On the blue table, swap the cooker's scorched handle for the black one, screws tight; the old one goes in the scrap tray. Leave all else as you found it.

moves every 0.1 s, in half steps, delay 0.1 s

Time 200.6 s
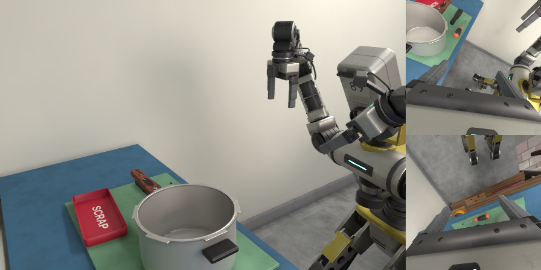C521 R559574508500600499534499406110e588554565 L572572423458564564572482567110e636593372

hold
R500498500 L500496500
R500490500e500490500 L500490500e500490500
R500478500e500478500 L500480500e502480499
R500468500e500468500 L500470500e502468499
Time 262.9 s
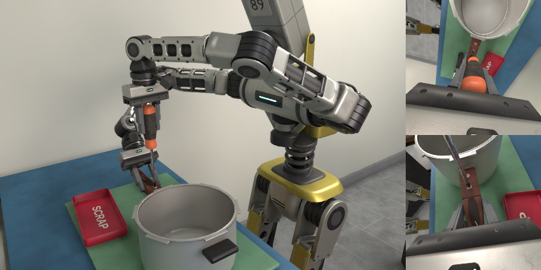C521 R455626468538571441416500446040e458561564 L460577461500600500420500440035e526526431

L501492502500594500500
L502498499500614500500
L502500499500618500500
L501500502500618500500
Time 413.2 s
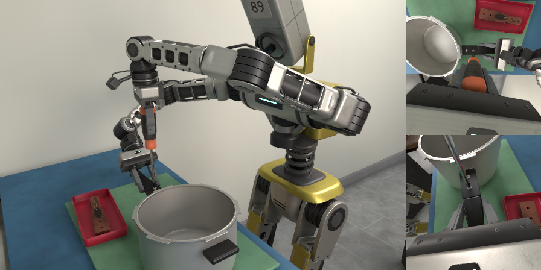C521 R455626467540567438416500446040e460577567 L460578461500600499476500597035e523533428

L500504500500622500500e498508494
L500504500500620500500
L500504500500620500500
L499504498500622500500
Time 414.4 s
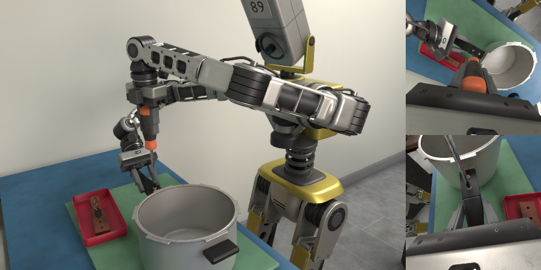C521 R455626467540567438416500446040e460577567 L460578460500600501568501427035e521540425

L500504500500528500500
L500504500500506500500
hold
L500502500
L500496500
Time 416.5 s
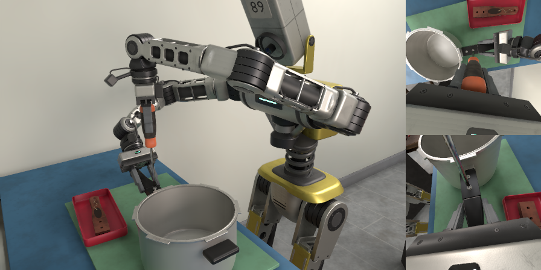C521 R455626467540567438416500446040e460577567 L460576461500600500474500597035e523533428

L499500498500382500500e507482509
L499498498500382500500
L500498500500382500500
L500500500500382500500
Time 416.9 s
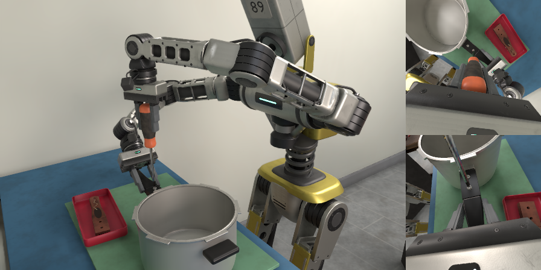C521 R455626467540567438416500446040e460577567 L460576461500600500409500542035e524530429

L500500500500380500500
L499498498500380500500
L499500498500390500500
L500506500500430500500
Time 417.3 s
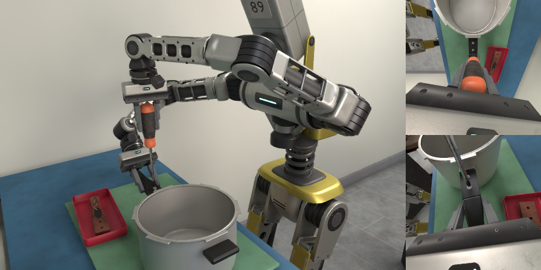C521 R455626467540567438416500446040e460577567 L460576460500600500410500457035e525528431

L502512499500482500500
L500510500500544500500
L498504501500594500500
L498504501500616500500
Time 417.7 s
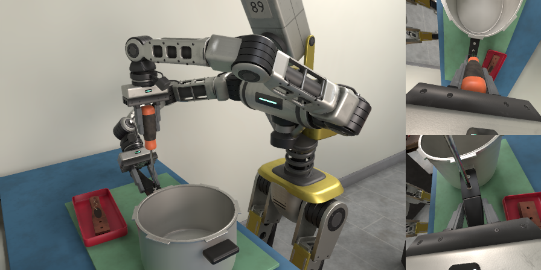C521 R455626467540567438416500446040e460577567 L460578460500600500409500459035e525528431

L500504500500620500500
L500504500500620500500
L501504502500620500500
L500504500500620500500
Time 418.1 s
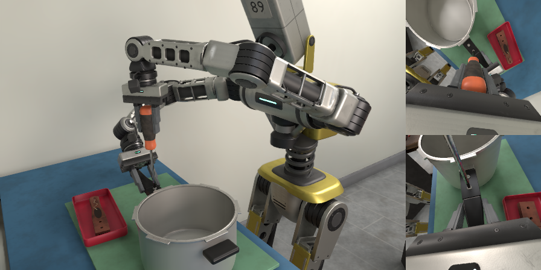C521 R455626467540567438416500446040e460577567 L460578461500600500410500544035e524531429

L500504500500622500500
L500504500500622500500e496510495
L500504500500622500500
L500504500500620500500
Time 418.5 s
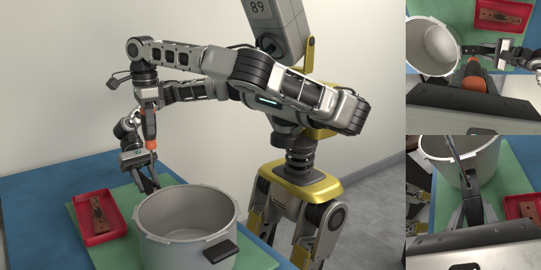C521 R455626467540567438416500446040e460577567 L460578461500600499476501597035e523533428

L500504500500620500500
L500504500500622500500
L499504498500622500500
L501504498500620500500
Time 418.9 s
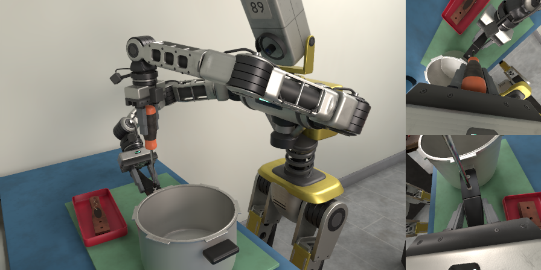C521 R455626467540567438416500446040e460577567 L460578461500600499560501580035e522536427

L501504498500620500500
L499504498500620500500
L499504498499622498500
L500504500500622500500
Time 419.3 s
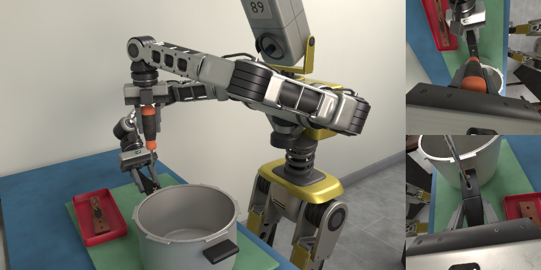C521 R455626467540567438416500446040e460577567 L460578461499600500600501505035e522538425

L500504500500620500500
L498504499500620500500
L498504499500614500500
L500504500500572500500
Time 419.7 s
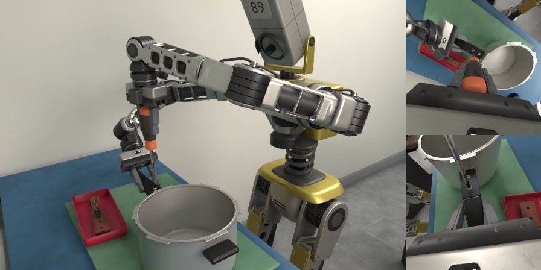C521 R455626467540567437416500446040e460577567 L460578460500600500568501427035e521541425

L500504500500528500500
hold
hold
L500496500
L500490500500494500500
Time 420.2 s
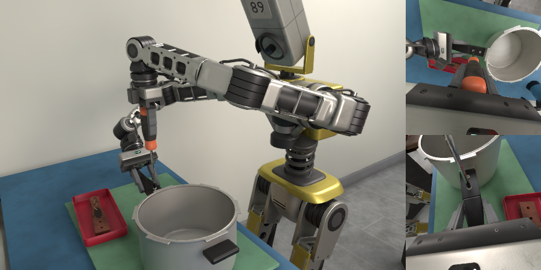C521 R455626467540567437416500446040e460577567 L460578460500600501551501414035e521541425

L500490500500452500500
L501494502500408500500e504484505
L501498502500386500500
L500500500500382500500
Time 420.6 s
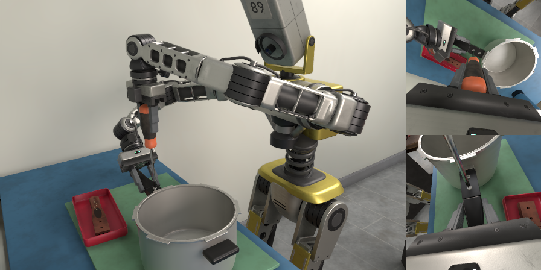C521 R455626467540567438416500446040e460577567 L460577460500600500577500436035e521540426

L500500500500382500500
L501498502500382500500
L501498502500380500500
L500500500500380500500
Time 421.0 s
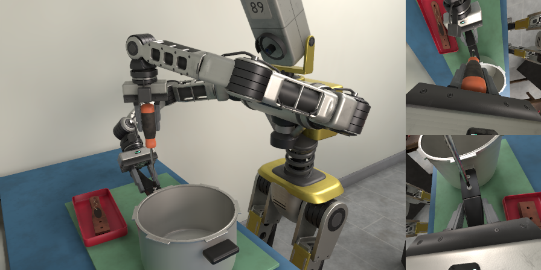C521 R455626467540567438416500446040e460577567 L460577461500600500598500518035e522537426

L500500500500382500500
L498500501500382500500
L498498501500382500500
L500498500500382500500e506482507
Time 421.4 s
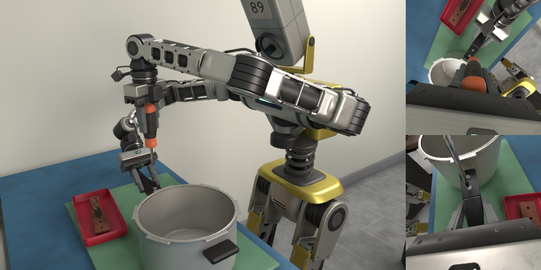C521 R455626467540567438416500446040e460577567 L460577461500600500549500587035e522536427

L500500500500380500500
L500500500500380500500
L499500498500382500500
L498498499500382500500
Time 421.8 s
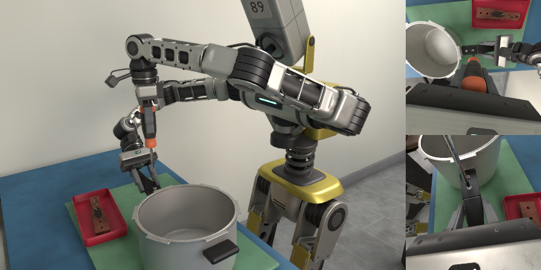C521 R455626467540567438416500446040e460577567 L460577461500600500463500593035e523533428

L498498501500382500500
L500500500500380500500
L502500499500380500500
L499498498500382500500
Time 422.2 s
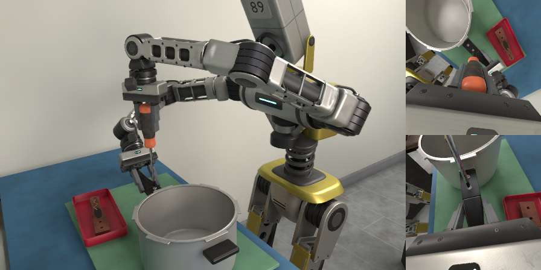C521 R455626467540567438416500446040e460577567 L460577461500600500405500531035e524530430

L499498498500382500500
L500500500500390500500
L502508499500430500500
L500512500500482500500
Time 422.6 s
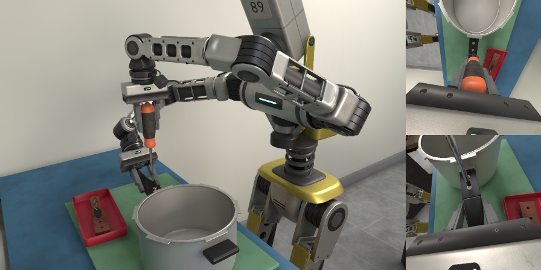C521 R455626467540567438416500446040e460577567 L460577461500600500414500449035e525527431

L500508500500544500500
L498504501500592500500
L500504500500616500500e496510493
L500504500500620500500
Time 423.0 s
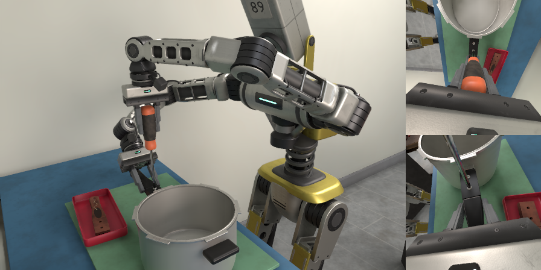C521 R455626467540567438416500446040e460577567 L460578461500600500405500469035e525529430

L500504500500620500500
L500504500500620500500
L500504500500620500500
L501504502500622500500
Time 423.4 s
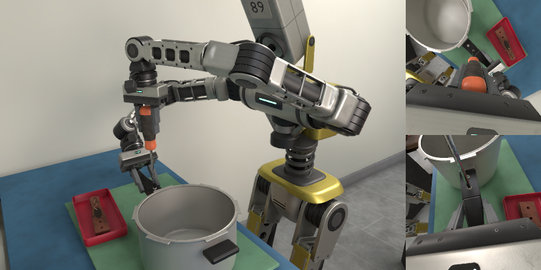C521 R455626467540567438416500446040e460577567 L460578461500600500415500553035e524531429

L500504500500622500500
L500504500500620500500
L500504500500620500500
L500504500500620500500
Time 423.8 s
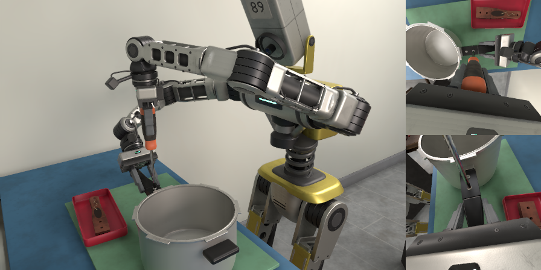C521 R455626467540567437416500446040e460577567 L460578461500600499487501599035e523534427

L500504500500620500500
L500504500500622500500
L499504498500622500500
L499504498502620499500
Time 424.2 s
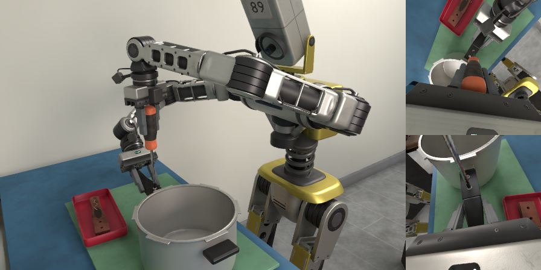C521 R455626467540567437416500446040e460577567 L460578461500600499568501573035e522537426

L499504498500620500500
L500504500500620500500
L499504498500620500500
L499504498500620500500
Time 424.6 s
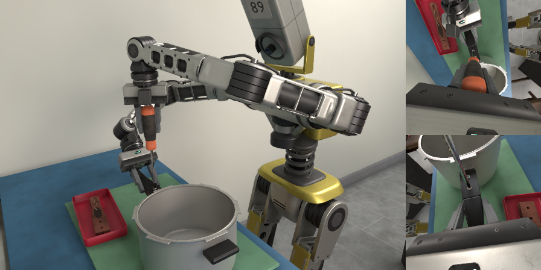C521 R455626467540567437416500446040e460577567 L460578461499600500600500494035e521539425

L499504498500620500500e498504499
L499504498500614500500
L500504500500572500500
L498504501500528500500
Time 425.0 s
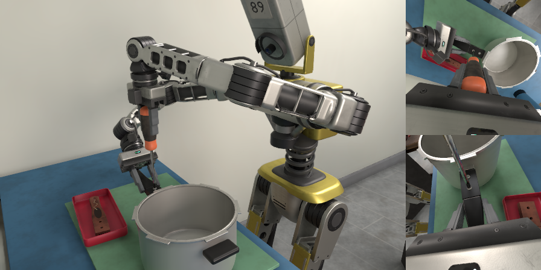C521 R455626467540567437416500446040e460577567 L460578460500600500561501420035e521541425

hold
hold
L500496500
L500490500500492500500
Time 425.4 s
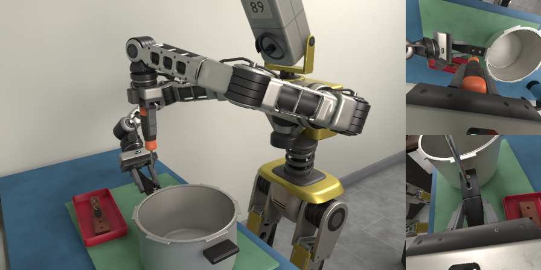C521 R455626467540567437416500446040e460577567 L460578460500600500551500414035e521541425

L500490500500452500500
L501496502500408500500
L501498502500386500500
L501498502500382500500
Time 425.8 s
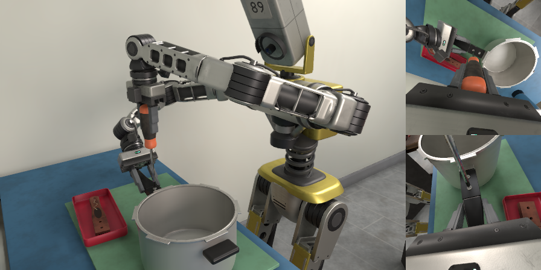C521 R455626467540567437416500446040e460577567 L460577460500600500577500436035e521540426

L500498500500382500500
L500500500500382500500
L500500500500380500500
L500500500500380500500
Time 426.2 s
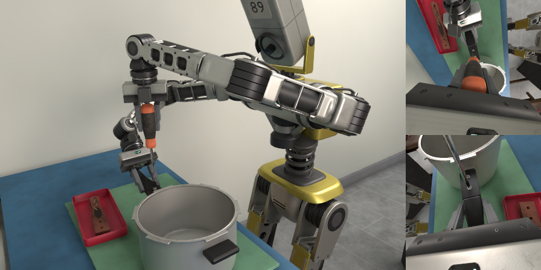C521 R455626467540567437416500446040e460577567 L460577461500600500598500518035e522538426

L501498502500382500500
L500498500500382500500
L500500500500382500500e506482507
L498500499500380500500
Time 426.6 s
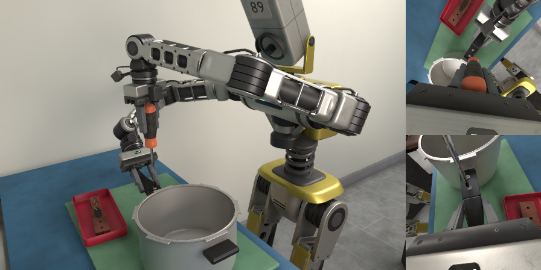C521 R455626467540567437416500446040e460577567 L460577461500600500549500587035e522536427

L498498501500380500500
L500498500500382500500
L500500500500382500500
L500500500500382500500
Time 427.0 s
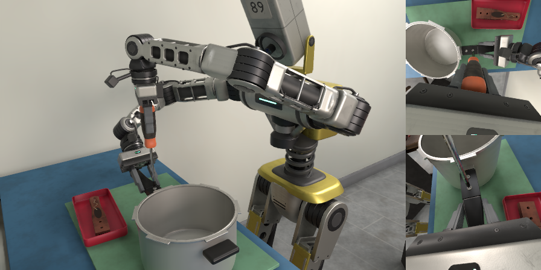C521 R455626467540567437416500446040e460577567 L460577461500600500464500593035e523533428

L499498498500382500500
L499498498500382500500
L500500500500380500500
L500500500500380500500
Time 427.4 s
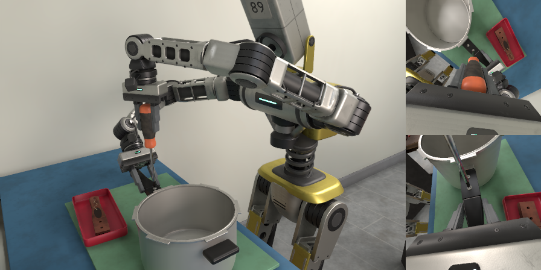C521 R455626467540567437416500446040e460577567 L460577460500600500405500532035e524530429

L500500500499382498500
L500500500500390500500
L500506500500430500500
L501512498500482500500
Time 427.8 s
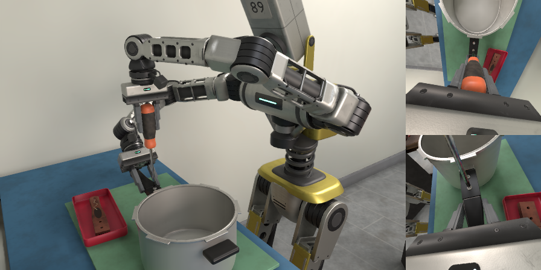C521 R455626467540567437416500446040e460577567 L460577461500600500414500449035e525528431

L499510498500544500500
L500504500500592500500
L498504501500616500500
L498504501500622500500e496510493
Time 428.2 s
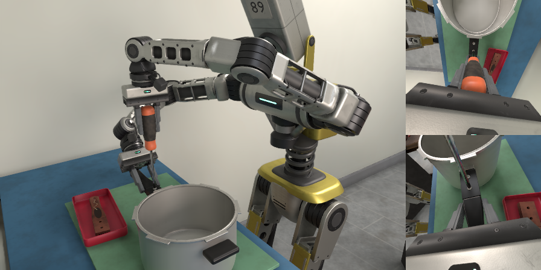C521 R455626467540567438416500446040e460577567 L460578460500600500405500469035e525529430

L500504500500620500500
L501504502500620500500
L501504502500622500500
L500504500500622500500
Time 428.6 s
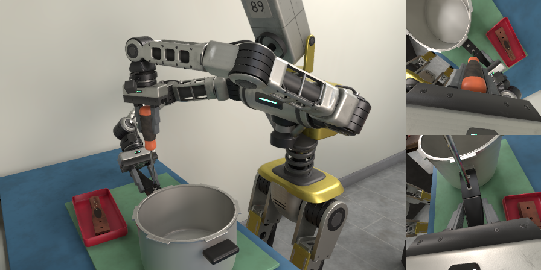C521 R455626467540567438416500446040e460576567 L460578461500600500415500553035e524531429

L500504500502622499500
L500504500502620499500
L500504500500620500500
L502504501500622500500
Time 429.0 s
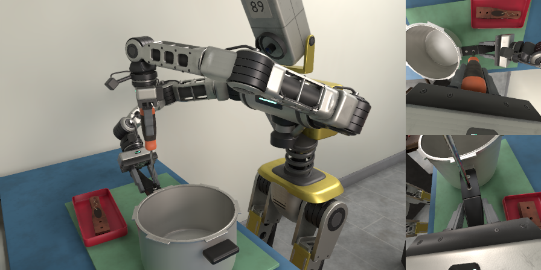C521 R455626467540567438416500446040e460576567 L460578461500600500487500599035e523534427

L502504499500622500500
L500504500500620500500
L499504498500620500500
L499504498500622500500
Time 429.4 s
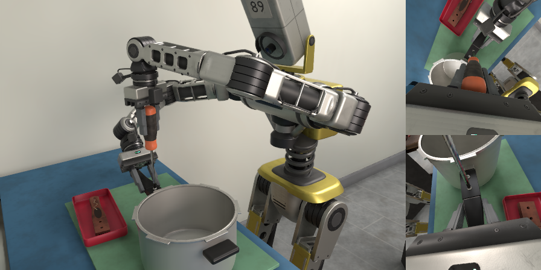C521 R455626467540567437416500446040e460576567 L460578461500600499568501573035e522537426

L499504498500622500500
L499504498500620500500
L499504498500620500500
L500504500500622500500
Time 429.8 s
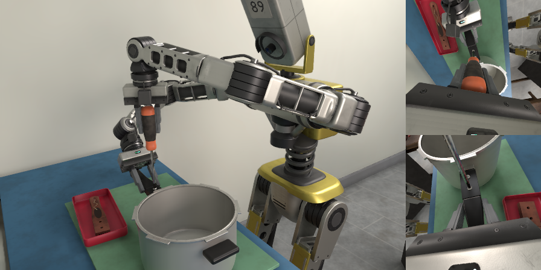C521 R455626467540567437416500446040e460576567 L460578461499600500600501494035e521539425

L498504501500622500500
L498504501500614500500
L500504500500572500500
L500504500500528500500
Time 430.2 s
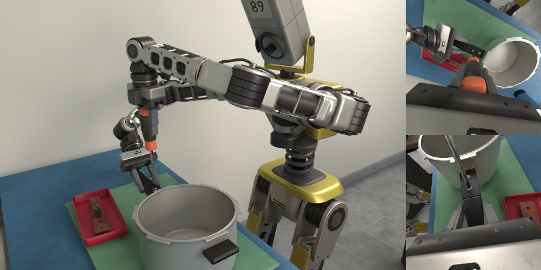C521 R455626467540567437416500446040e460576567 L460578460500600500561500420035e520541425

hold
hold
L500496500
L500490500500494500500
